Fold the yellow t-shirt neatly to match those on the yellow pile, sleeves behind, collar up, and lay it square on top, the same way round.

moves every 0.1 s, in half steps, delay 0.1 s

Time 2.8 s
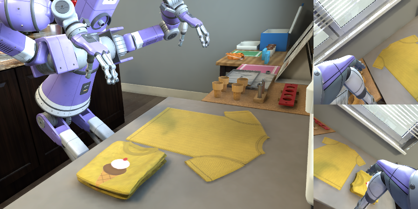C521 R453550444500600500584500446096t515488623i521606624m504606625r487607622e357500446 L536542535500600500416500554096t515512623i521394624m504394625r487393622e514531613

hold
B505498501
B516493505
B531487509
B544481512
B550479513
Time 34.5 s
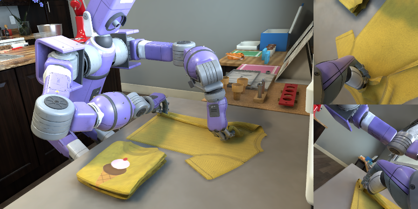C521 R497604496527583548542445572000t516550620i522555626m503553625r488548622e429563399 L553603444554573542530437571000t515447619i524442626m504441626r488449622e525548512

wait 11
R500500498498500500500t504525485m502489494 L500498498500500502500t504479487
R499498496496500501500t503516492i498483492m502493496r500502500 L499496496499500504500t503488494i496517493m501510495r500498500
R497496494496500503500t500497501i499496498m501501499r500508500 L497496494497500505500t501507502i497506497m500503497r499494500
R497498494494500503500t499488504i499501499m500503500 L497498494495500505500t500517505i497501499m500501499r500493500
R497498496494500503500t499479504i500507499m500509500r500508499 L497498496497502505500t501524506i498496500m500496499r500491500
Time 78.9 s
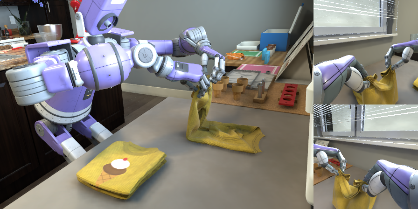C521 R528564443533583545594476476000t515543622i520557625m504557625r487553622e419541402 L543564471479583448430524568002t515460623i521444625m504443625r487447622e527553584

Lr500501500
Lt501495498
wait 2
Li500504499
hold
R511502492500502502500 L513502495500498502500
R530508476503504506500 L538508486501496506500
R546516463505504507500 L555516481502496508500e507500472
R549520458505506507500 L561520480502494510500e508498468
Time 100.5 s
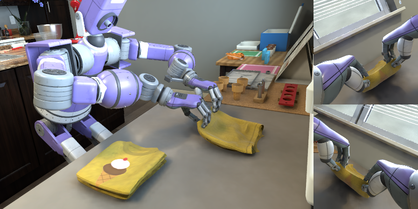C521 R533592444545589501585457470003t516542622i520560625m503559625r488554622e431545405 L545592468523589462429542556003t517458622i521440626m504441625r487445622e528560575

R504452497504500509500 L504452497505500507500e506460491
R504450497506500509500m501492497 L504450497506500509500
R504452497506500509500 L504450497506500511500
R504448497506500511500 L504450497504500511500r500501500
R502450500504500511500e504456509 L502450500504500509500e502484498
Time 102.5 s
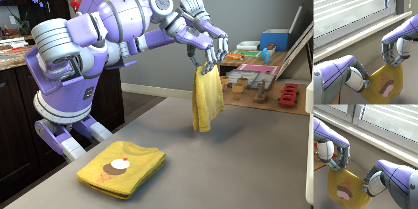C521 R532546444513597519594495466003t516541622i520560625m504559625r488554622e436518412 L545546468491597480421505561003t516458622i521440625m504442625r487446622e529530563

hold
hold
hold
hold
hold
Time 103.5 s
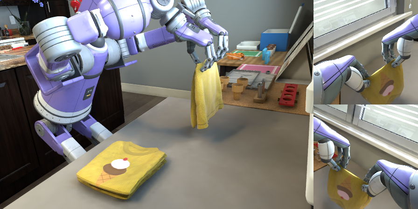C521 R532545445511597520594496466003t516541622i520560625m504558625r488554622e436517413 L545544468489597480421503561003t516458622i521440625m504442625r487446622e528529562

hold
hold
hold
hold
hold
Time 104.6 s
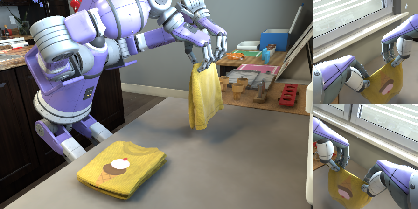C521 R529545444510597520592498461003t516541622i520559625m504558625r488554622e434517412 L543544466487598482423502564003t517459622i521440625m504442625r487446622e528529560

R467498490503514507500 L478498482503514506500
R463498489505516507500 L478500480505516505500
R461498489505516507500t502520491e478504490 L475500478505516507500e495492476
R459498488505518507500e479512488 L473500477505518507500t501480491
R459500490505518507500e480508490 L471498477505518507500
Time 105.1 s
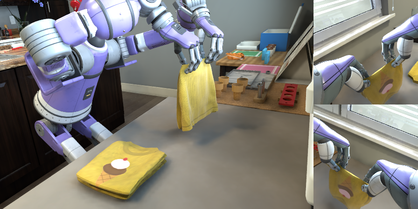C521 R520544441508597523586504450003t516541622i520559625m504559625r487554622e430519410 L537544462480597488433495574003t517459623i521441625m504442625r487446622e528528554

R457500488505518507500e474500491 L471498475505518507500
R455498488505520507500e474502491 L468498474505518507500
R455498488507520507500e478510490 L468498472507520507500
R455500488507520507500e480514490 L468498474507520505500
R453498487507520507500e476510490 L466500472507520505500
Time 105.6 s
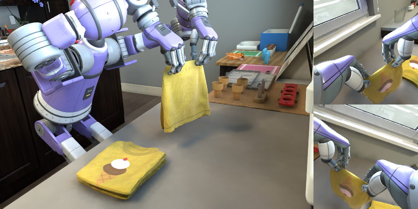C521 R507544438507596527574513434003t516541622i520559625m504559625r487554622e422522406 L528544455472596499448486585003t517459623i521441625m504442625r487446622e525526543

R455498486507520507500 L466498472507520507500
R455500488507520507500 L466500472507520507500
R457500488509518506500 L468500472507520505500
R457498490509518506500 L468500472509520504500
R459498490507518505500 L466498472509518504500i500516494
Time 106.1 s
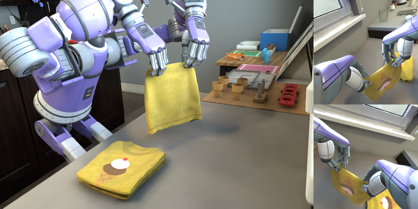C521 R496544435508594532562521424003t515541623i520559625m504559625r487554622e416523404 L519543448468594510464479591002t518459623i521441625m504442625r487446622e522525533

R461498489507518505500 L468498474507516503500
R464498491507516505500 L471498475507516503500i499516494
R464498493507516505500 L471500477507516503500
R468500492507514503500 L473500479507516503500
R470500492507514503500 L476498480507514503500m500506498r500501500
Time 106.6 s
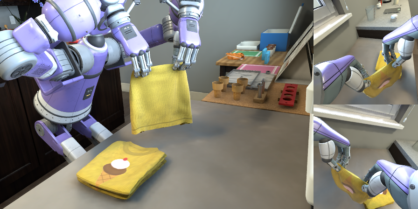C521 R486543433510592537548528417003t515541623i520559625m504559625r487554622e409524403 L511543442468592521479471593002t518459623i521441625m504443624r487446622e515523522

R474500493507512503500 L478498482504512501500e473486468
R478498494505510503500 L481500485504510501500e475482478
R481498498502508502500 L486500489504508501500e478488480
R489500498 L491500494e488492488
Li500516494
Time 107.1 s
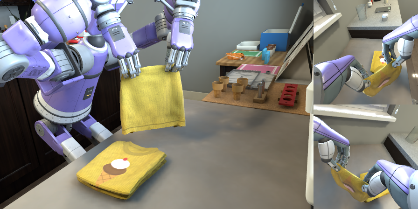C521 R480543431512591541539533414003t515541623i520559625m504559625r487554622e404525403 L506543438469590529490466594002t518459623i520441625m504443625r487447622e508520514

L500500500
Lt500479491
hold
Lm501506497
R502500502502500500500 L502500502 B500500499
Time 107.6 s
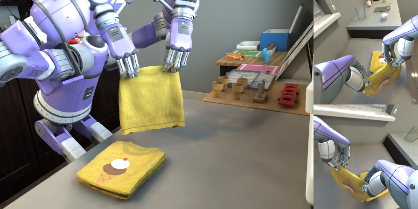C521 R479543431512591540539533414003t515541623i520559625m504559625r487554622e403525403 L505543438469590529490466594002t519459623i522441626m504443625r487447622e508520514

Lr500501500
R503498504 L505500503 B500500497
R505498503500498500500 L505500505500498500500 B500501496
R507500505 L505500507 B501501495
R507500507500498500500 L508500509500498500500 B501501495
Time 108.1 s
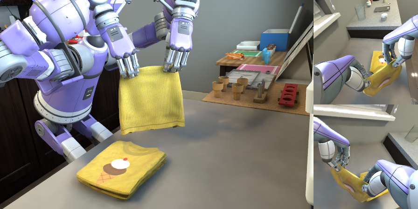C521 R479543431513590541539534414003t515541623i520559625m504559625r487554622e403525403 L505543438469590530490466594002t519459623i522441626m504443625r487448622e508520514

R509500506500498500500 L508500509500498500500 B500501494
R509500504500496500500 L508500509500496500500 B500501493
R510500508 L508498511500496500500 B500501492
R512500508500496500500 L511500512500496500500 B501501491
R512500508500496500500 L512500512500496500500 B501501490
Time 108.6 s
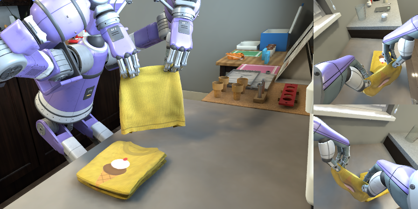C521 R480543432513590541539534414003t515541623i520559625m504559625r487554622e403525404 L506543438469590529490466594002t519459623i522441626m504443625r487448622e511520514

R514500509500496500500e513490504 L513500514500496500500 B501501489
R514500511500496500500e513490504 L513500516500496500500 B501501489
R514500511500494500500e515492503 L514500518500496500500 B501501488
R516500511500494500500 L516500517500494502500 B500502487
R519500513500494500500 L516500517500494500500 B500502486
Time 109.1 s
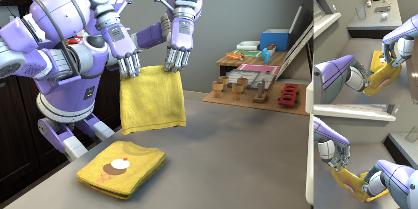C521 R480543431512590541539534414003t515541623i520559625m504559625r487554622e402523404 L506543438469590529490466594002t519459623i522441626m504443625r487448622e514521515

R517500515500494500500 L518500521500494500500 B501502486
R519500515500494500500 L518498521500494500500 B501502485
R521500514500494500500 L520500520500494500500 B501502484
R521500516500494500500 L519500523500492500500 B501502483
R521500516500492500500 L519500525500492500500 B501502483
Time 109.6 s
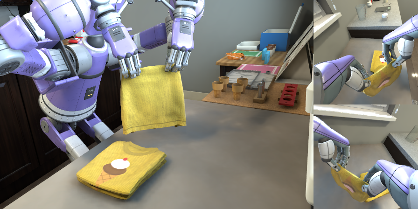C521 R480543432512590541539533414003t515541623i520559625m504559625r487554622e401522406 L506543439469590529490466594002t519459623i522441626m504443625r487448622e519522515

R523500516500492500500 L521500524500492500500 B501502482
R524500518500492500500 L521500524502492500500 B501502481
R524500520500492500500 L521500526502492500500e516498528 B501503481
R524500520500492500500 L524500528500492502500e519498533 B501503480
R527498521500492500500 L524498530500492502500 B502503479
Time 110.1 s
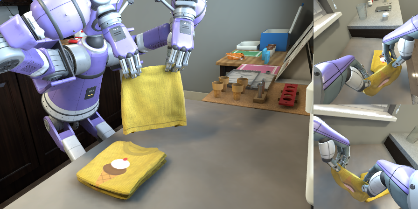C521 R481543432512590541540533415003t515541623i520559625m504559625r487554622e400520408 L507543439468590529489466593002t519459623i522441626m504443625r487448622e525522516

R526498519500492500500 L524498528500492500500 B502502479
R526500519502490500500 L524500528500492500500 B501502479
R527500521502490500500e524490506 L526500530500490500500 B501503478
R529500523500490500500 L527500532500490500500 B501503477
R531500523500490500500 L527500533500490500500 B502503477
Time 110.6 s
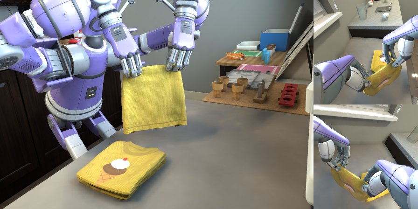C521 R481543433512590542540534415003t515541623i520559625m504559625r487554622e399519410 L507543440468590529489466593002t519459623i522441626m504443625r487448622e529523515

R530500521500490500500 L527500532500490500500 B502503476
R529500523500490498500 L527500532500490500500 B502503476
R529500525500490498500 L527500533502490500500 B501503476
R529500525500490500500 L527500535502490500500 B501503476
R531500524500490500500 L529500535500490500500e518502541 B501503474
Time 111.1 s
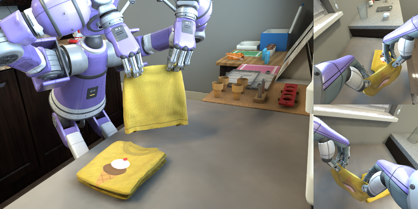C521 R482543433512590541541533415003t515541623i520559625m504559625r487554622e398518413 L508543440468590529488466593002t519459623i522441626m504443625r487448622e534525515

R533500524500490500500 L529500533500490500500e516498542 B502503475
R531500524500490500500 L529500533500490500500 B502503475
R531500524500490500500 L529500535500490500500 B502503475
R532498526500488500500 L530498537500488500500 B501503473
R532500526500488500500e532490508 L527498535500488500500 B501503474
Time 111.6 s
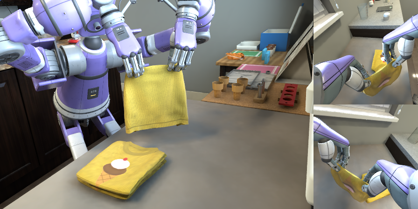C521 R483543433511590541541533415003t515541623i520559625m504559625r487554622e398517416 L509543441468590529488466593002t519459623i522441626m504443625r487448622e539526514

R531500524500490500500 L527498535500490500500 B501504474
R531500524500490500500 L529500535500490500500 B502504474
R534502526500490500500 L530502537502490500500 B502503474
R533500524500490500500 L529500535502490500500 B502503474
R531498524500488500500 L527500535500488500500 B501503474
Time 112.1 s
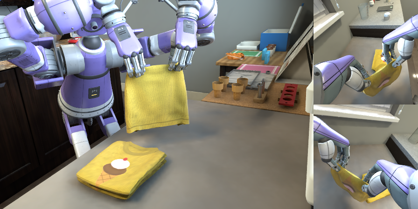C521 R483543434511591541541534415003t515541623i520559625m504559625r487554622e397515420 L509543441468590529487466593002t519459623i522441626m504443625r487448622e543527513

R532498526502488498500 L530500537500488500500 B501503474
R532500528502490498500 L530500537500490500500 B502503474
R531500524500490500500 L529498535500490500500 B502504474
R531502524500488500500 L529500535500490502500 B502503475
R532500526500488500500e531490510 L528500537500490502500 B501503475
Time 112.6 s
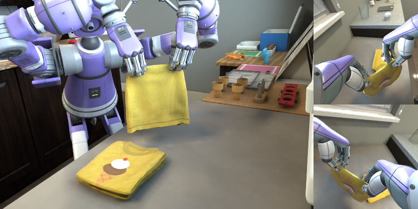C521 R484543434511590542542534416003t515541623i520559625m504559625r487554622e397515424 L510543442468590528487466593002t519459623i522441626m504443625r487448622e547530511

R530500527500490500500e533492510 L528500537502488500500 B501503474
R531500524500490500500e534494510 L527500535502488500500 B502503474
R531500524500490500500 L527500533500490500500 B502503475
R531500523500490500500 L527500533500490500500 B502503475
R529498525500490500500 L527498533500490500500 B501503476
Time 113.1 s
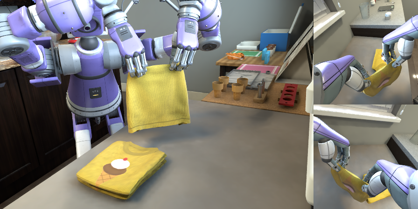C521 R484543434511590542542534416003t515541623i520559625m504559625r487554622e396514428 L510543442467590528486466593002t519459623i522441626m504443625r487448622e549532509

R529500525500490500500 L527498533500490500500 B501503476
R529500523500490500500 L527500533500490500500 B501503476
R529500523500490500500 L525500532500490500500 B502503476
R527500523500490500500 L525500532500492500500 B502503478
R527500521500490500500 L525500532502492500500 B501503478
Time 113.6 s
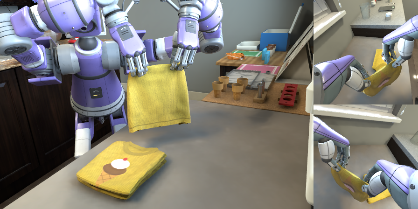C521 R485543435510590542543534416003t515541623i520559625m504559625r487554622e397514431 L510543443467590528485466593002t519459623i522441626m504443625r487448622e551534508

R527500521500490498500 L525500532502490500500 B501503478
R525500522500492498500 L522500530500490500500 B501503478
R525500522500492500500 L522500528500492500500 B501503479
R526500519500492500500 L521500526500492500500 B501502480
R524498520500492500500 L522498528500492500500 B502502480
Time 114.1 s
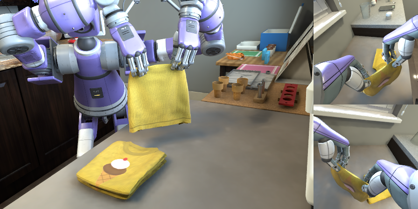C521 R486543435510590542543534416003t515541623i520559625m504559625r487554622e397514435 L511543443467590528485466593002t519459623i522441626m504443625r487448622e552536506

R522500518500492500500 L519500527500492500500 B502502481
R522500518500492500500e520494508 L519500525500492500500 B501503482
R522500518500492500500e520494508 L521500524500492500500 B501502483
R520498519500494500500e520496506 L519500525500494500500 B501502483
R520500517500494500500e520498506 L516500521502494500500 B501502484
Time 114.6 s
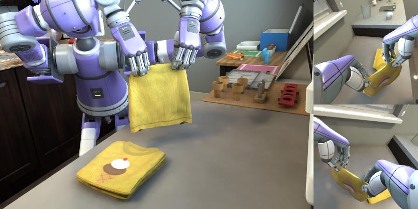C521 R486543436510590541544533417003t515541623i520559625m504559625r487554622e397513438 L512543444467590527484466593002t519459623i522441626m504443625r487448622e553538504

R519500515500494500500 L516500519502494500500 B501502484
R519502515500494500500 L516500521500494500500 B501502485
R515500513500494500500 L514498520500494500500 B501502486
R515500513502494500500 L514498520500494500500 B500502487
R515500513502494500500 L514500518500496500500 B500501488
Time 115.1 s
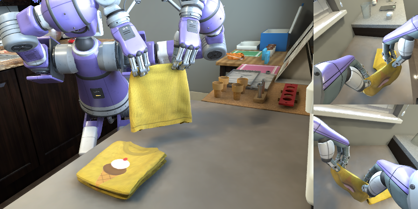C521 R486543435510590542544534417003t515541623i520559625m504559625r487554622e398513441 L512543444467590528484466593002t519459623i522441626m504443625r487448622e553540502

R514500511500496500500 L513500516500496500500 B501501488
R512500512500496500500 L511500514500496500500 B501501489
R512500508500496500500 L511500512500496500500 B501502490
R512498510500496500500 L511500514500496500500 B500501491
R512498508 L511500512500496500500 B500501492
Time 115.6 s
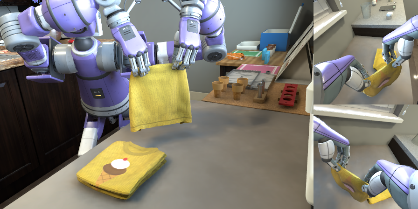C521 R486543436510590542544534417003t515541623i520559625m504559625r487554622e398514442 L512543444467590527485466593002t519459623i522441626m504443625r487448622e553541502

R507500507500496500500 L506500511500496500500 B500501493
R507500507 L506500509 B501501493
R507500505500498500500 L507500507500498500500 B501501494
R505500505 L505500505 B500501495
R505500503500498500500 L503500506500498500500 B500500496
